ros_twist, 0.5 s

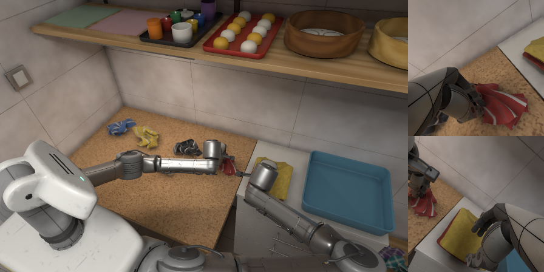R 619 -302 942, 10 0 -100, 100 0 10, 45, tips 14 20 134, 25 81 135, 7 81 136, -11 43 71. L 726 -75 847, 2 1 -100, -98 -18 -2, 0, tips 17 -40 135, 26 -54 135, 7 -54 137, -11 -46 60. Base. Camera -28 -374 1806, 64 33 -69, 41 -91 -5

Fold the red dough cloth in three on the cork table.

right_twist: {linear: {x: -0.005, y: 0.001, z: 0.002}, angular: {x: 0.00, y: -0.03, z: 0.03}}
right_gripper: {position: 0.044}
right_thumb: {thumb_x: 0.000, thumb_y: 0.000, thumb_z: 0.000}
right_index: {index_x: 0.000, index_y: 0.000, index_z: 0.000}
right_middle: {middle_x: 0.000, middle_y: 0.000, middle_z: 0.000}
right_ring: {ring_x: 0.000, ring_y: 0.000, ring_z: 0.000}
left_twist: {linear: {x: -0.007, y: 0.008, z: 0.012}, angular: {x: 0.00, y: -0.02, z: -0.02}}
left_gripper: {position: 0.000}
left_thumb: {thumb_x: 0.000, thumb_y: 0.000, thumb_z: 0.000}
left_index: {index_x: 0.000, index_y: 0.000, index_z: 0.000}
left_middle: {middle_x: 0.000, middle_y: 0.000, middle_z: 0.000}
left_ring: {ring_x: 0.000, ring_y: 0.000, ring_z: 0.000}
cmd_vel: {linear: {x: 0.000, y: 0.000}, angular: {z: 0.000}}
